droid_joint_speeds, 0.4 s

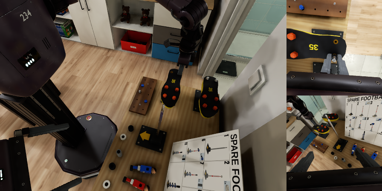R joints -38 56 67 144 -71 22 -80, 370 -240 334, 53 64 -56, 56 -76 -33, 110. L joints 103 32 -120 66 -73 19 121, 599 273 156, 0 0 -100, 5 100 0, 14. Torso joints 737. Base. Camera 551 -282 669, -15 57 -81, 97 25 0

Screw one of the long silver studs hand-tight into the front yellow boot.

[0.00, 0.01, 0.00, 0.00, 0.00, 0.00, 0.00, 0.00, 0.04, -0.04, -0.15, 0.01, 0.11, 0.09, -0.71, 0.92, -0.001, 0.000, 0.000, 0.000]
